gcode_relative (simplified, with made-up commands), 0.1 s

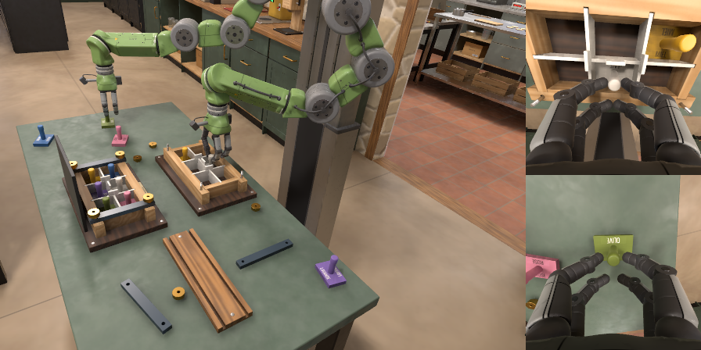R 528 -503 60, 0 0 -100, -24 -97 0, 26, tips 19 -21 147, 18 21 147, -18 14 146, -18 -14 147. L 338 2 79, 0 0 -100, 3 -100 0, 17, tips 19 17 146, 18 -15 146, -18 -8 145, -18 8 145. Base. Camera 838 912 697, -51 -66 -55, -82 56 9

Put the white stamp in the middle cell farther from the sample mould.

T1 G91 G1 X0.0 Y0.0 Z0.0 A0.0 B0.0 C0.0 S0.0
T1 M100 (thumb) 0.0 -2.5 0.9
T1 M100 (index) 0.0 3.4 1.4
T1 M100 (middle) 0.0 3.2 1.7
T1 M100 (ring) 0.0 -2.6 1.8
T2 G91 G1 X0.0 Y0.0 Z3.8 A0.0 B0.0 C0.0 S27.3
T2 M100 (thumb) 0.0 3.0 0.0
T2 M100 (index) 0.0 -3.0 0.0
T2 M100 (middle) 0.0 -5.4 0.5
T2 M100 (ring) 0.0 6.0 0.5
